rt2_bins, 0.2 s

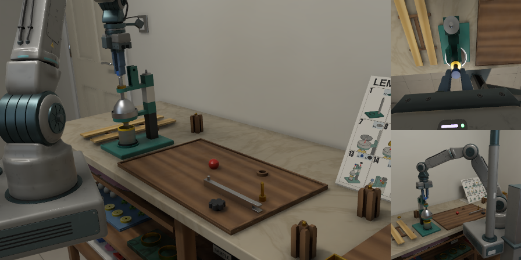R 344 444 277, 0 0 -100, 28 -96 0, 20. Camera 77 -929 486, 34 89 -30, 93 -37 -6

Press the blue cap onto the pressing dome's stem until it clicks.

0 128 128 124 128 127 128 229
